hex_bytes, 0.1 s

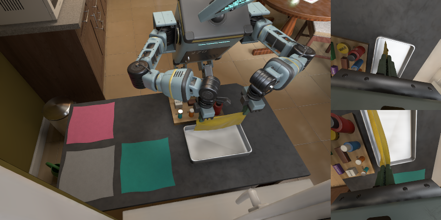R 155 739 477, -1 100 0, 17 0 -99, 3. L 364 739 515, 0 100 0, 17 0 -99, 3. Base. Camera 925, -1 81 58, 100 1 0

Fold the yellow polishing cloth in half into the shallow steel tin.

800800800800800800F8B800800800800800800F87800800800
